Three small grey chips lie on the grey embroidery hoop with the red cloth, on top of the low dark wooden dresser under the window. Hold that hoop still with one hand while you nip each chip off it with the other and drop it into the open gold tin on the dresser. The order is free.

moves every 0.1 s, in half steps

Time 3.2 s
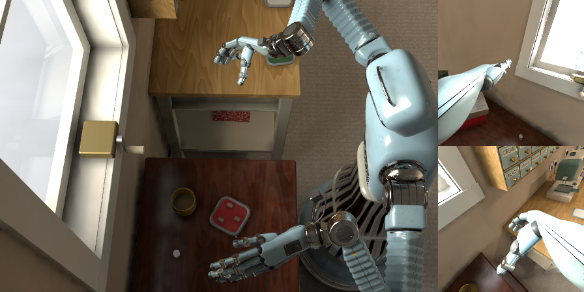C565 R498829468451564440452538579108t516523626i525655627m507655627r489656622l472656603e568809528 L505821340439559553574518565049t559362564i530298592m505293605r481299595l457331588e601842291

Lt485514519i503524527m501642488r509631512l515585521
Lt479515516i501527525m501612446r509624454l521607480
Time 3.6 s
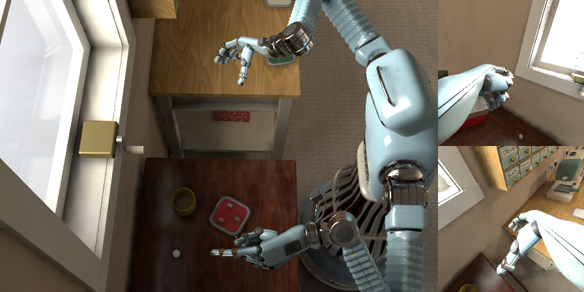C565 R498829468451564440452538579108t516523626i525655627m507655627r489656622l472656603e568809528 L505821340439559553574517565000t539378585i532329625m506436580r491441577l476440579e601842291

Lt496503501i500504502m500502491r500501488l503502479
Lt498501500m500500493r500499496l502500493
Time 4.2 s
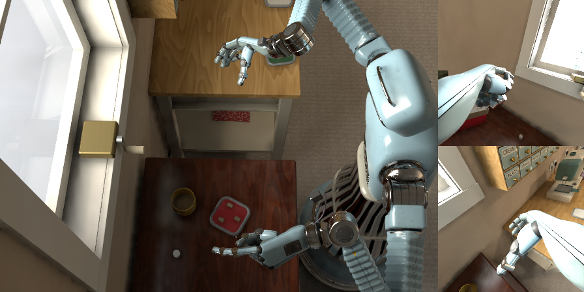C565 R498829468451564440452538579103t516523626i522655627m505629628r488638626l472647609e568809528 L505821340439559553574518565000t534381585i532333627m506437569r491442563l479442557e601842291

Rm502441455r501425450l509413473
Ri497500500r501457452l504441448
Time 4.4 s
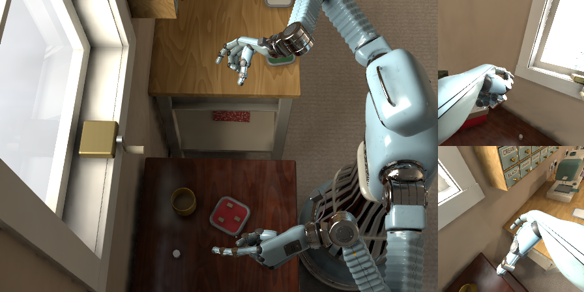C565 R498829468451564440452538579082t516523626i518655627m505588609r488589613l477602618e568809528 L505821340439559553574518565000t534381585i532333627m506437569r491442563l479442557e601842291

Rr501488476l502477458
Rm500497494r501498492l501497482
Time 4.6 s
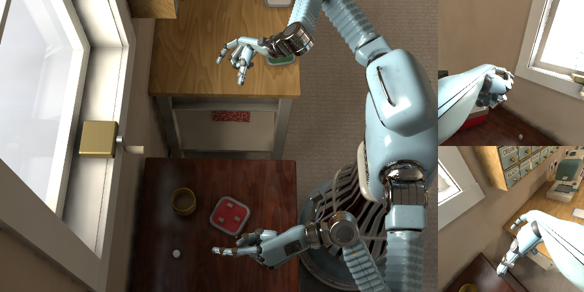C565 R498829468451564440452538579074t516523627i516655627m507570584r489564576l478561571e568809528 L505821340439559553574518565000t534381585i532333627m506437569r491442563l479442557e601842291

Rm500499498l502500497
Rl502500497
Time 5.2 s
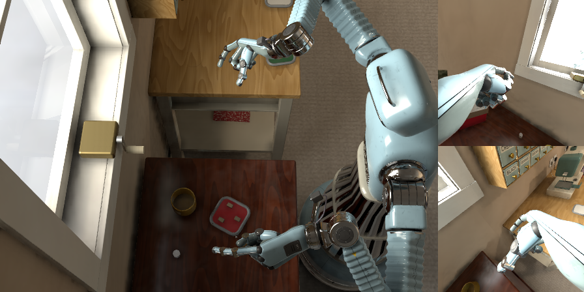C565 R498831466450561438454542578062t516529627i516645627m507569582r490563572l479560564e568810528 L505822340441560554575516564000t534381585i532333627m506437569r491442563l479442557e602843291

R499532474462508491500t500512500i500488500 L503532510503508492500e514508500
R498540468454510488500t500510500i500488500 L506538511503510490500
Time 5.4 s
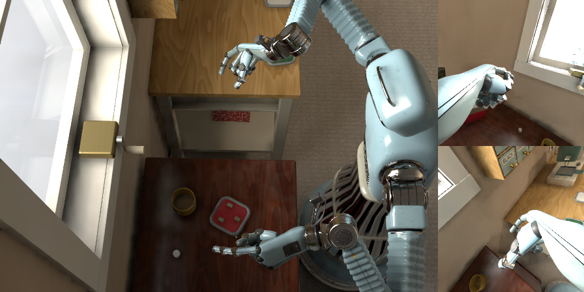C565 R498834463450553432458554573051t516536627i516639627m507569582r490563572l479560563e568813529 L506826342444561556577513562000t534381585i532333627m506437569r491442563l479442557e603844291

R499548462450514484500i500488500 L506546513504512485500
R498552456445516479500i500488500 L506550515504514485500
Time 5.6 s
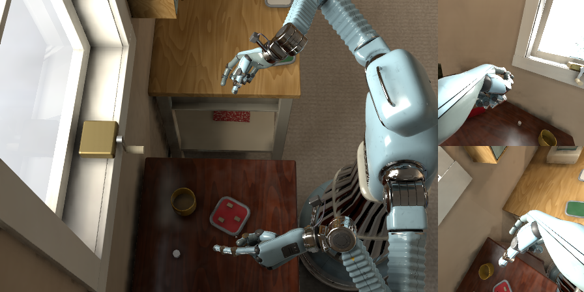C565 R498839459449542425465569563044t516540629i516631627m507569582r490563572l479560563e568816529 L507831343450563559580508559000t534381585i532333627m506437569r491442563l479442557e604846292

R498554452444518473500t500504498i500488500 L508554515504516485500
R500554452446518471500t500504499i500488500 L508554517506516483500
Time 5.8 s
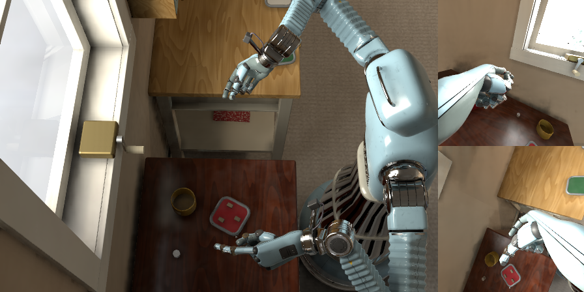C565 R497844453447531421477584549037t516542628i516623627m507569582r490563572l479560563e567821529 L508837345457565563584503554000t534381585i532333627m506437569r491442563l479442557e606849292

R499554450446518469500t500511500i500495500 L506554517506514483500
R499554450449520464500t500512500i500495500 L506554517504514483500
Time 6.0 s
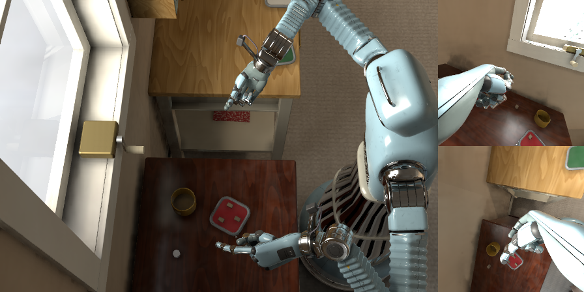C565 R497849448445521419490594531030t516547628i516617627m507570582r490563572l479560563e566826529 L509843347465566567587496550000t534381585i532333627m506437569r491442563l479442557e608851293

R499552450450520460500t500512500i500497500 L508554517504516485500
R499552448454518458500t500512499i500497500 L508554515506516485500
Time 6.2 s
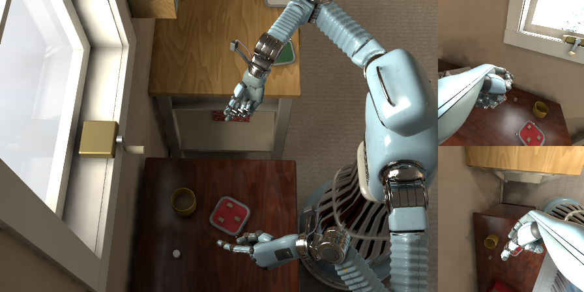C565 R497855442441515421507599513022t517554628i516615627m507570582r490563572l479560563e564831527 L510849349473566570589490544000t534381585i532333627m506437569r491442563l479442557e609852293

R499552448456516455500t499500500 L506554517504514483500
R499550448459516451500t499501500i500496500m500498497r500500497l501500497 L506554517504514483500
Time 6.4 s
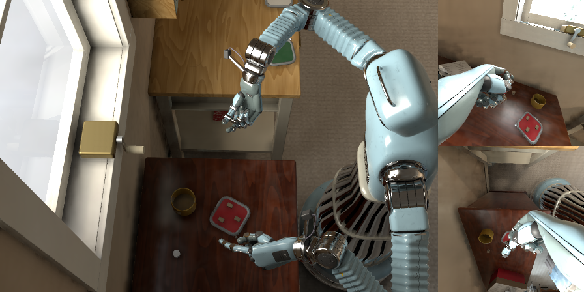C565 R496860436438512422524597496017t517558627i516614627m507570582r490563572l479560563e561838525 L511855351481566572591484539000t534381585i532333627m506437569r491442563l479442557e610853293

R497548450463516448500t499505499i500499500m500499500r500499500l501500499 L506554517504516485500
R497548448465514448500t499505499r500500501 L506554517506516485500
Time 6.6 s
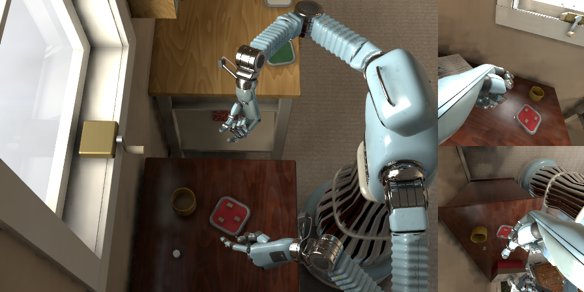C565 R496866431436513425542589480017t517558628i516612627m507569582r490563570l479560562e559843522 L512861354489566574592478533000t534381585i532333627m506437569r491442563l479442557e610855294

R497548448467512446500t499505499i500502500 L506556515506514485500e502502502
R497548450470510443500t499500500i501500500m500499500 L506556517504514485500
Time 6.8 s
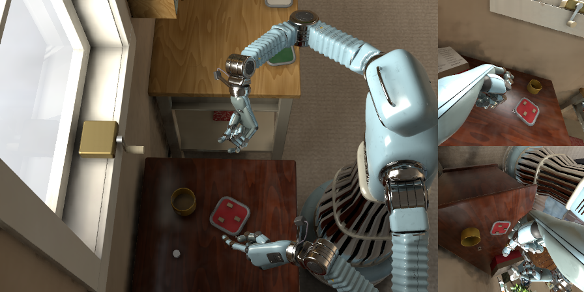C565 R495871425435517426558575467013t517562627i516613627m507570582r490563572l479560563e556849517 L513867355497565576592472527000t534381585i532333627m506437569r491442563l479442557e610855294

R498548452474508441500t499501500i500498500m500498497r500500497l501500498 L508556517504514485500
R496546452478506440500t499500500i499500500m500499500r500500499l501500500 L506554515506514485500
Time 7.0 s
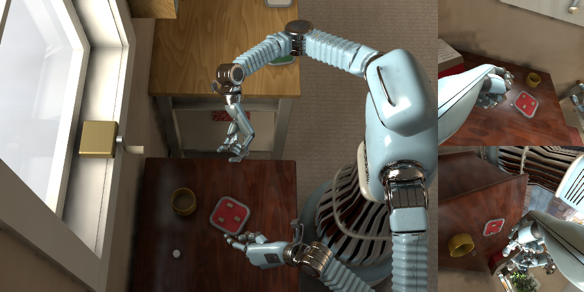C565 R495877420438524426572556458014t517561627i517612627m507570582r490563571l479560562e553854511 L514873357505563577592467522000t534381585i532333627m506437569r491442563l479442557e610856294

R496546452480504440500t499503500i500498500m500499498r500500499l501500499 L506554515506516485500
R494544454485502444500m501499496r500500497l501500498 L506552515504514485500
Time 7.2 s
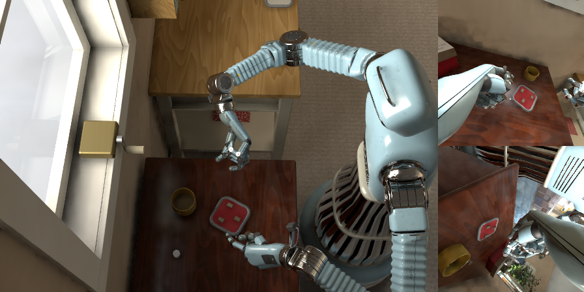C565 R495882415443532424582535454013t517562627i516612627m507570581r491563571l479560562e550859504 L515879359513561578591461515000t534381585i532333627m506437569r491442563l479442557e609857295

R495542460487500447500l501500497 L506548513504512487500
R493536465491498459500t499502499i500502500m500499501r500500502l501500502 L506542511503510490500
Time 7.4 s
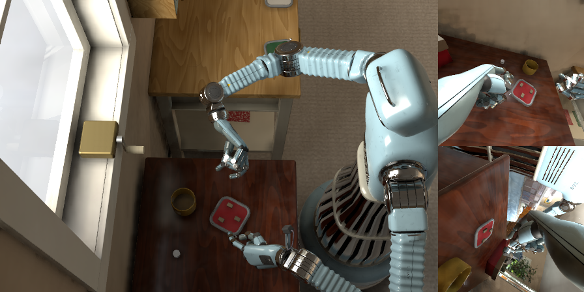C565 R495887410451539422587515453011t517563627i517611627m507570581r491563568l479560560e546861496 L516884361520559578589456510000t534381585i532333627m506437569r491442563l479442557e608858295

R496534470494498472500r500500503l501500502 L503538510501506494500
R497530476498500484500 L503532510499504496500
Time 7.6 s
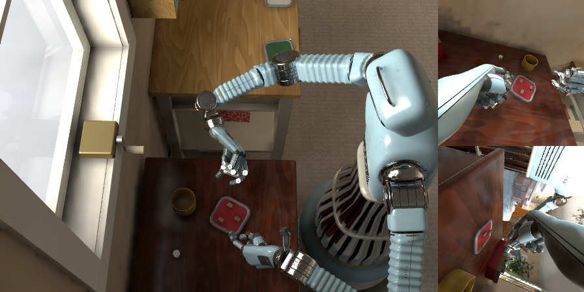C565 R494891406457543420589503454011t517564627i517612627m507569581r491563571l480560562e544863489 L516889362524558578588454508000t534381585i532333627m506437569r491442563l479442557e607859296

R497526480l500500501 L505526507
R498522486 L505520505500500500500
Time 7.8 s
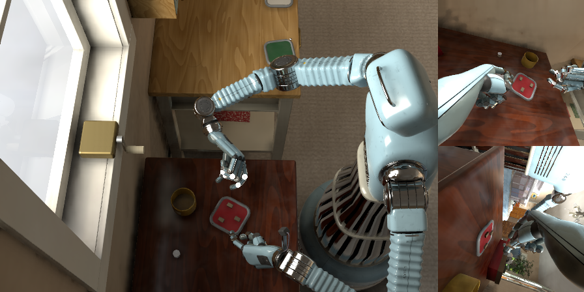C565 R494894404458544420589501454010t517565627i517613627m506569582r491563571l479560562e543864486 L517892363525558578588453507000t534381585i532333627m506437569r491442563l479442557e607860296

R501516490 L503514504
R501510494 L502508502
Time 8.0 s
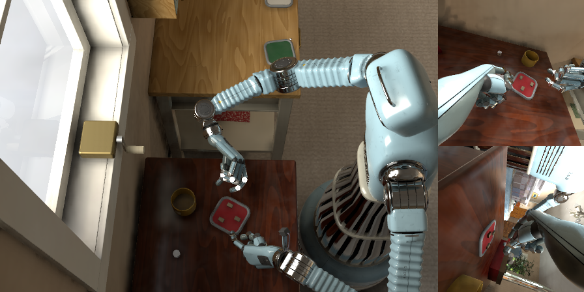C565 R494896403458544421588501453010t517565627i517613627m506569582r491563571l479560563e543864485 L517893363525557578588453507000t534381585i532333627m506437569r491442563l479442557e607861297

hold
hold
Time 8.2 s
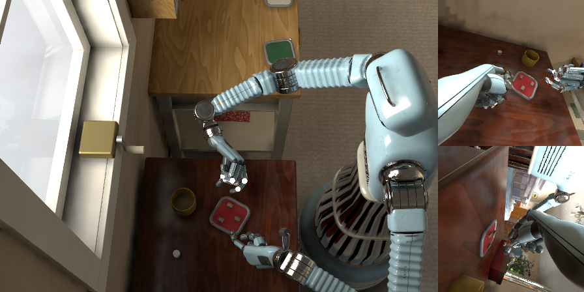C565 R494897403457544421588501453010t517565627i517613627m506569582r491563571l479560563e543865485 L517894363525557578588453507000t534381585i532333627m506437569r491442563l479442557e607862297

hold
hold
R506508485 L503512508
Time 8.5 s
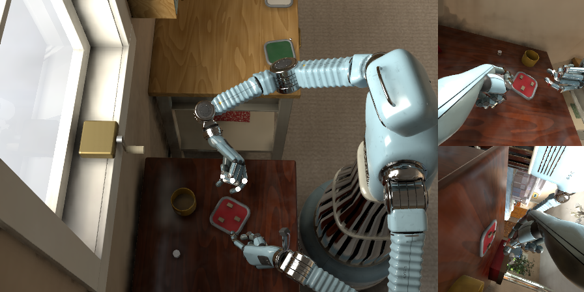C565 R494897403457544421588501453010t517565627i517613627m506569582r491563571l479560563e543865485 L517894363525557578588453507000t534381585i532333627m506437569r491442563l479442557e607862297

R512518470 L506526515
R515528464 L506534517
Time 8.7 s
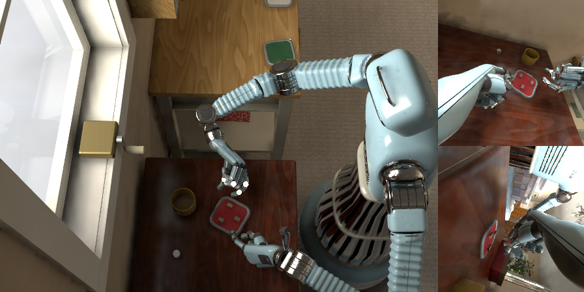C565 R495899399458544421588501453010t517565627i517613627m506569582r491563571l479560563e544866483 L518897365525557578588453507000t534381585i532333627m506437569r491442563l479442557e608863297

R514534466 L506536515
R511536476 L505532509
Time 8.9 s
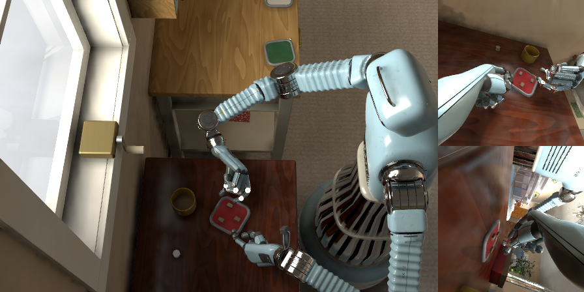C565 R497902396458544421588501453010t517565627i517613627m506569582r491563571l479560563e544868481 L518901366525557578588453507000t534381585i532333627m506437569r491442563l479442557e608865298

R507532489 L503526504
R504520497 L502516502
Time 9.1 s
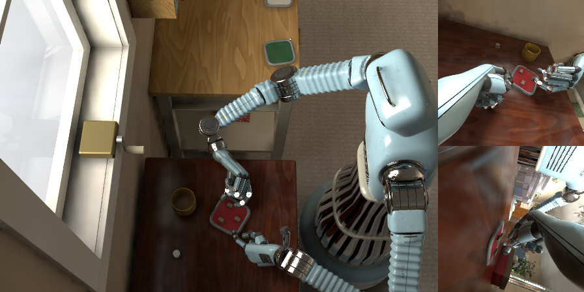C565 R497906394458544421588501453010t517565627i517613627m506569582r491563571l479560563e545869479 L519904367525557578588453507000t534381585i532333627m506437569r491442563l479442557e609867299

hold
hold
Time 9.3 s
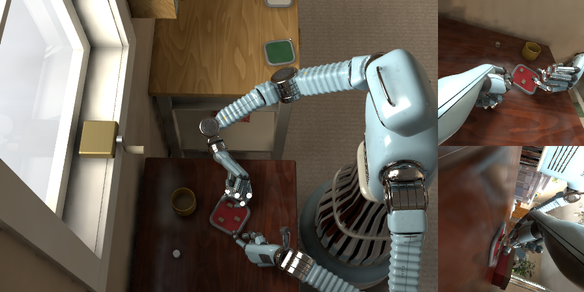C565 R498907394457544421588501453010t517565627i517613627m506569582r491563571l479560563e545870479 L519904367525557578588453507000t534381585i532333627m506437569r491442563l479442557e609867299

R500498500t500499500
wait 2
L500500500
L500502500
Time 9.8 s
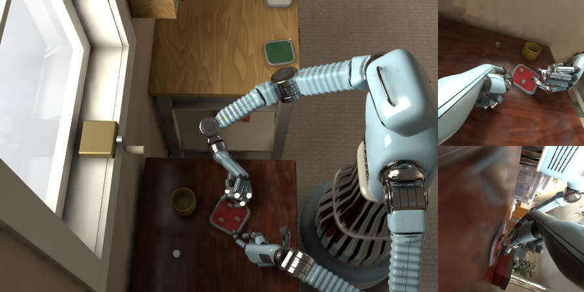C565 R497907394457544421588501453011t517564627i517613627m506569582r491563571l479560563e545870479 L519904367525557578588453507000t534381585i532333627m506437569r491442563l479442557e609867299

hold
L500502502
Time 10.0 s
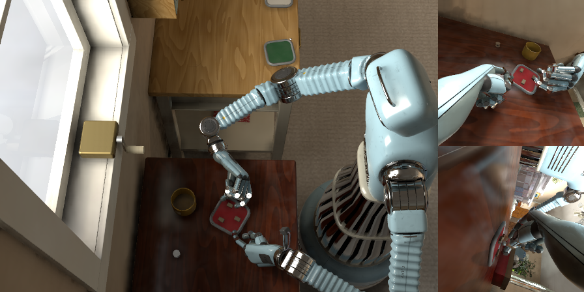C565 R497907394457544421588501453011t517564627i517613627m506569582r491563571l479560563e545870479 L519905367525557578588453507000t534381585i532333627m506437569r491442563l479442557e609868299

hold
L500502500
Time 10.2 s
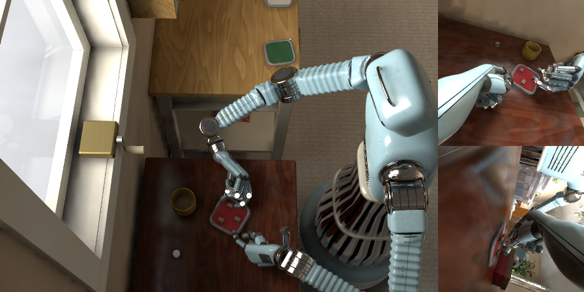C565 R497907394457544421588501453011t517564627i517613627m506569582r491563571l479560563e545870479 L519905367525557578588453507000t534381585i532333627m506437569r491442563l479442557e609868300

L502502500
L502502500i500500501
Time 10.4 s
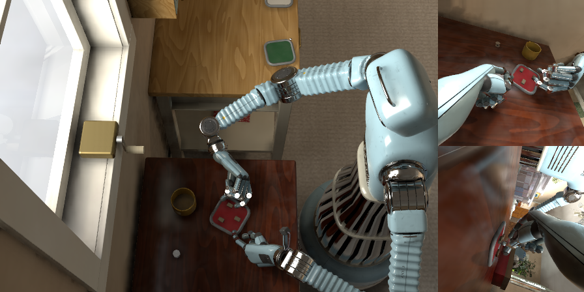C565 R497907394457544421588501453011t517564627i517613627m506569582r491563571l479560563e545870479 L519905367525557578588453507000t534381585i532333627m506437569r491442563l479442557e609868300

hold
hold
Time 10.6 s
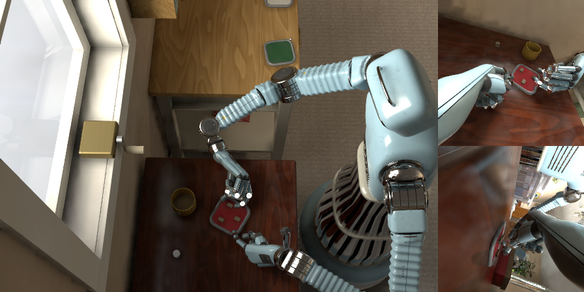C565 R498907394457544421588501453011t517564627i517613627m506569582r491563571l479560563e545870479 L519905367524557578588453507000t534381585i532333627m506437569r491442563l479442557e609868300

R500514500t500505500i500495500 Li499500500
R502528500502498500500 L500502502
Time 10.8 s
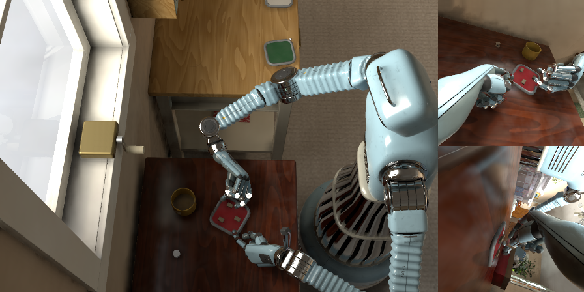C565 R497908394457544421588501453010t517564627i517612627m506569582r491563571l479560563e545870478 L519905367524558578588453507000t534381585i533333628m506437569r491442563l479442557e609868300

R502528500i500495500 L500504502
R500518502t499504501i500495500
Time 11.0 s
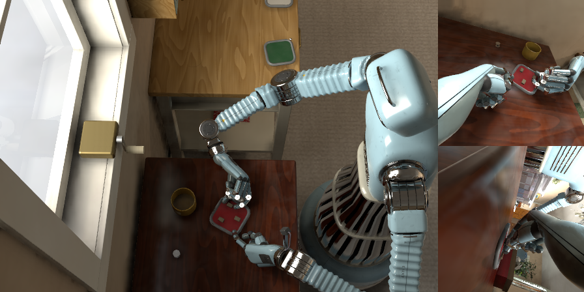C565 R498911394458544421589501454005t518567627i517609627m506569582r491563571l479560563e545870477 L519905367524558578588454507000t534381585i533334628m506437569r491442563l479442557e609868300

R500510502t499506499 L502504500i498499499
Rt499506499i500495500
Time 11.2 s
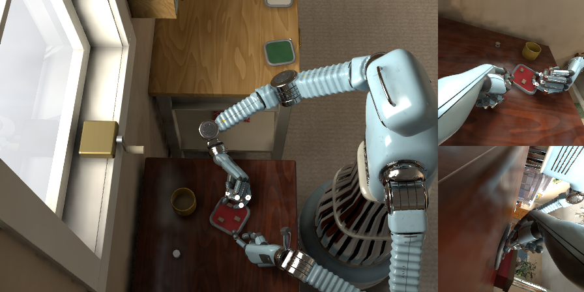C565 R498912394458544421589501454003t517569628i516608627m506569582r491563571l479560563e545870476 L519905367524558578588454507000t534381585i533334627m506437569r491442563l479442557e610868300

Ri500495500
L500504500
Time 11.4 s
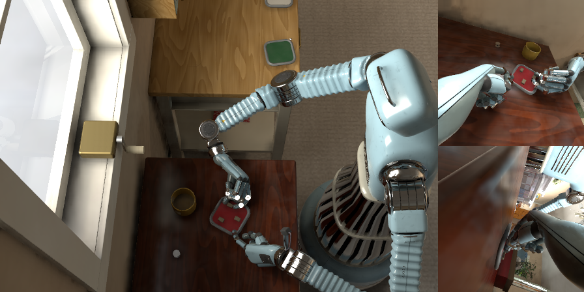C565 R498912394458544421589501454000t517571627i516607627m506569582r491563571l479560563e545870476 L519905367524558578589454507000t534381585i533333627m506437569r491442563l479442557e610868300

Ri501495500 Li497500500
Rt499502500i500499500 L500506500
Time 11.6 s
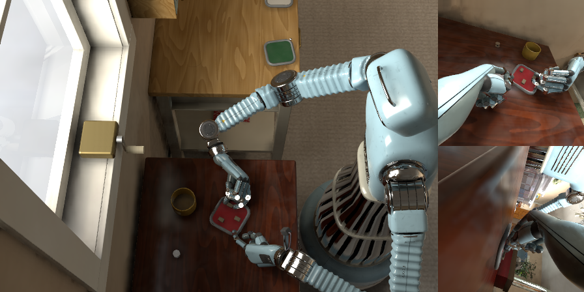C565 R498912394458544421589501454000t517572627i516607628m506568582r491563571l479560563e545870476 L519905367524558578589454507000t534381585i533333627m506437569r491442563l479442557e610868300

Rt499499500i500497499m501500498r500500499l501500499
Rm501500497r500500497l501501497 Li497499500
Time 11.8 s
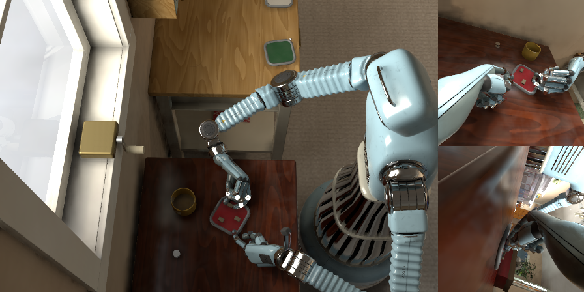C565 R498912394458544421589501454000t517573627i516607628m506568582r491563571l479560563e545870476 L519905367524558578589454507000t534381585i533334627m506437569r491442563l479442557e610868300

Rt499500500i501494499m501500497l501500497
Rt499502499i501494500m501500497r499500497l501500497
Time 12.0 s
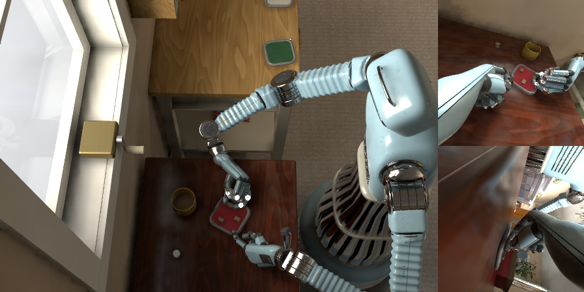C565 R498912394458544421589502454000t517571627i516606627m507568581r491563569l479561560e545870476 L519905367524558578589455507000t534381585i533334627m506437569r491442563l479442557e610868300

Ri501495500m500500496r499500497 Li496499499
hold
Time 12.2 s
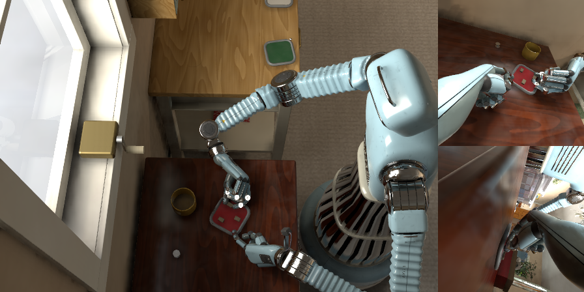C565 R498912394458544421589502454000t517572627i516605627m507568580r491562568l479561559e545870476 L519905367523558578589455507000t534381585i533334627m506437569r491442563l479442557e610868300

R498504500 L502504500
R498494500m500500497r500501499l501500499 Li496498500
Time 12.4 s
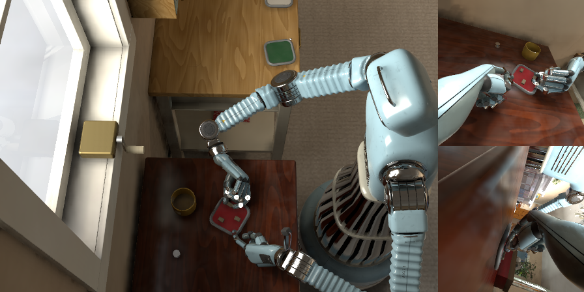C565 R498912394458544421589501454000t516572627i516605627m507568578r490562567l479561559e545870476 L519905367524558578589455507000t534381585i532333627m506437569r491442563l479442557e610868300

R494480501502502500500 L500504500i496499500
R486464498502510500500
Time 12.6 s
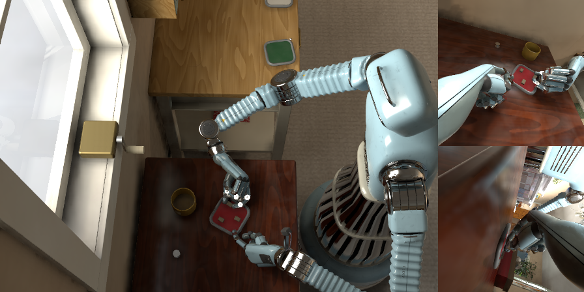C565 R498911394458545421589502454000t516572627i517604627m507568576r491563567l479561558e544870477 L519905367524558578589455507000t534381585i532333627m506437569r491442563l479442557e610868300

R478458499506520497500
R466458498507528495500
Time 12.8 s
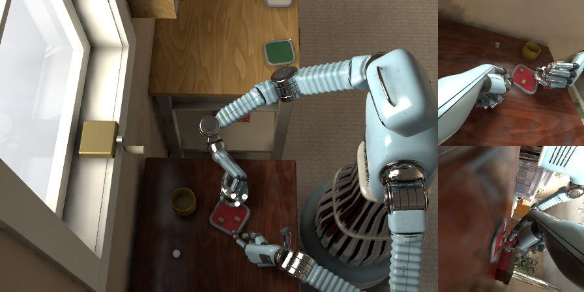C565 R495906394453547425585502447000t516571627i517604628m507568576r491563566l479561558e545869481 L519905367524558578589455507000t534381585i532334627m506437569r491442563l479442557e610868300

R451458498507534495500 L502504500
R441466498507536495500
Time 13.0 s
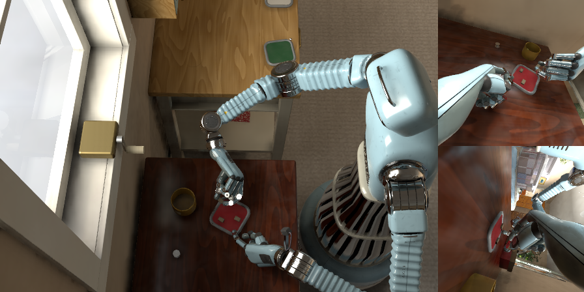C565 R489901394445550433578502437000t516571627i517604628m507568576r491563566l479561558e545867484 L519905367524558578589455507000t534381585i532333627m506437569r491442563l479442557e610868300

R437474496507536495500 Li497498499
R433480497505538495500
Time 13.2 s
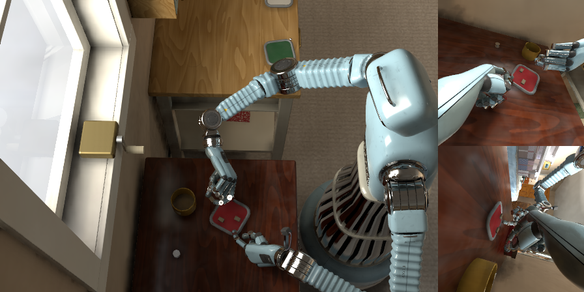C565 R482899394438553443569503427000t516571627i517604628m507568576r491563566l479561558e543865485 L519905367524558578589455507000t534381585i532333627m506437569r491442563l479442557e610868300

R431486497503538496500
R431494497503538496500
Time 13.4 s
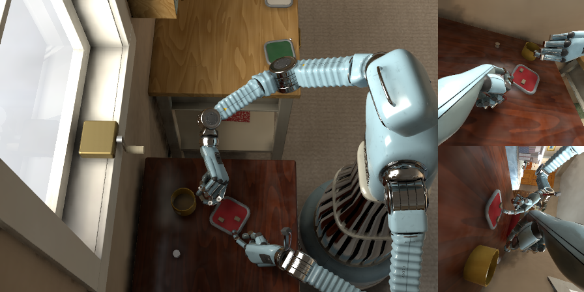C565 R474897394431556453558503418000t516571627i517604628m507568576r491563566l479561558e542863484 L519905367524558578589455506000t534381585i532333627m506437569r491442563l479442557e610868300

R433498497501536496500
R443506497501532496500 Li497499499
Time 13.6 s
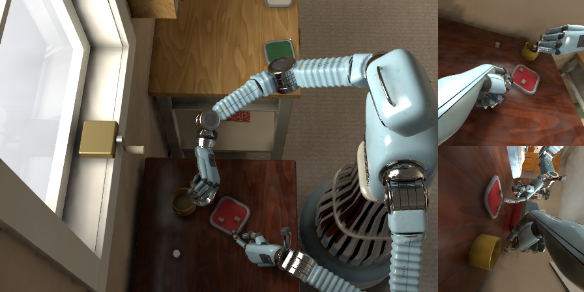C565 R467897394427557463546502411000t516571627i517604628m507568576r491563566l479561558e541862483 L519905367524558578589455507000t534381585i532333627m506437569r491442563l479442557e610868300

R453512498501526496500
R467514498500516498500
